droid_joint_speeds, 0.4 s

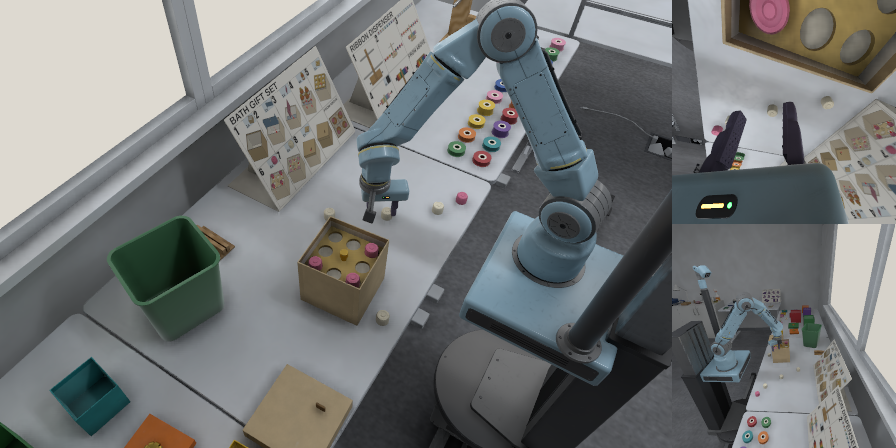R joints 7 32 35 121 -42 41 94, 459 146 186, 1 0 -100, 82 58 1, 45. Torso joints 583. Base. Camera 101 884 1093, 34 -55 -76, -85 -53 1

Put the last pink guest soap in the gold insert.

[0.36, -0.07, -0.22, 0.43, -0.04, -0.48, 0.14, 0.37, 0.002, 0.000, 0.000, 0.000]
